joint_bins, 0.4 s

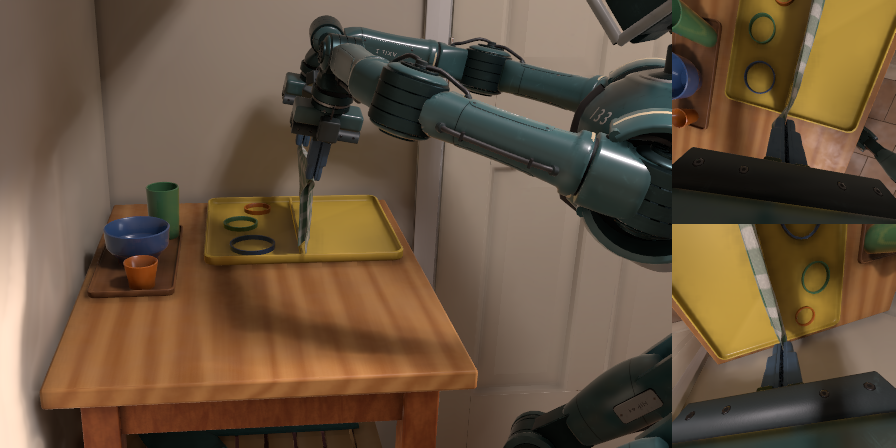R joints 96 24 -82 50 -104 91 -90, 665 -250 919, 26 -10 -96, 88 43 19, 2. L joints 105 2 -98 63 -83 78 -3, 571 -50 918, 25 -10 -96, -87 -45 -18, 2. Torso joints 254. Base. Camera 116 1223 1320, 29 -89 -34, -95 -32 2

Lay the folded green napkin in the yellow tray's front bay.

122 129 128 106 126 112 108 13 119 101 124 90 122 121 118 12 128 128 128 128
